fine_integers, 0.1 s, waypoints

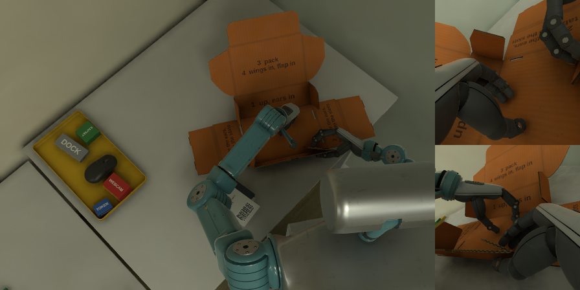R 448 -70 799, -11 92 -38, 99 12 0, 23, tips 16 30 123, 21 63 125, 4 73 125. L 554 1 777, 1 0 -100, -70 71 0, 38, tips 15 -20 124, 21 -73 125, 4 -74 125. Base. Camera -79 329 2180, 40 -7 -92, -18 -98 -1
44783,-7008,79945,-13831,-15574,-9361,2294,1551,3022,12338,2108,6324,12476,396,7306,12475,55420,63,77704,-11874,29013,-18,3819,1493,-2026,12372,2092,-7317,12476,409,-7372,12472,0,0,0

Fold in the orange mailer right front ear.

45018,-7011,79844,-13923,-15517,-9355,520,1544,3466,12258,2109,6106,12485,397,7062,12487,55322,273,76759,-11903,29016,-6,3508,1494,-2255,12383,2092,-7208,12470,412,-7297,12533,6,11,-2
